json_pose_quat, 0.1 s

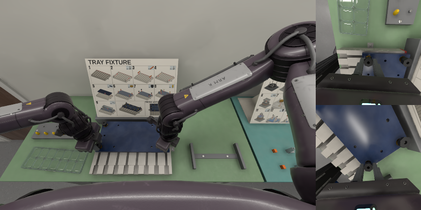R 326 -38 84, -1 0 -100, 85 -53 -1, 26. L 328 278 83, -1 0 -100, 100 -7 -1, 26. Base. Head 0 54. Camera 128 2 675, 59 0 -81, 0 -100 0
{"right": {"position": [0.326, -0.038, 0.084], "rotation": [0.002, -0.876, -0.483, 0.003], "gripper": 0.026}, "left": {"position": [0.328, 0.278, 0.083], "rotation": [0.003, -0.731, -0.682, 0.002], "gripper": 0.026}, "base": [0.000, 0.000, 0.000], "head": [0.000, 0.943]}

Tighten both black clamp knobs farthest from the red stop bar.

{"right": {"position": [0.326, -0.038, 0.083], "rotation": [0.002, -0.970, -0.244, 0.002], "gripper": 0.000}, "left": {"position": [0.329, 0.278, 0.084], "rotation": [0.003, -0.879, -0.477, 0.002], "gripper": 0.000}}
